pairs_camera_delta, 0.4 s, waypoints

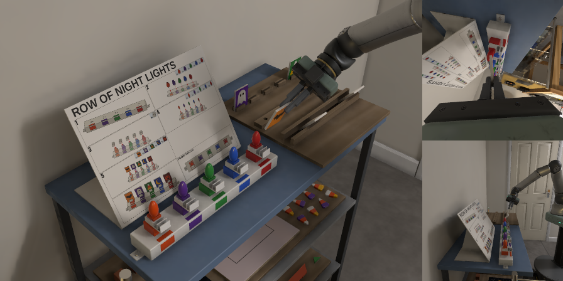R 184 -83 1192, -72 70 3, 66 69 -28, 5. Base. Camera 1703, 0 -80 -61

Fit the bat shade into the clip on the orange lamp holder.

position x=-114 y=+62 z=-93 rotation rx=-5.6 ry=+3.4 rz=-4.7 grip=-5 | base forward=+0 left=+0 turn_left=+0.0
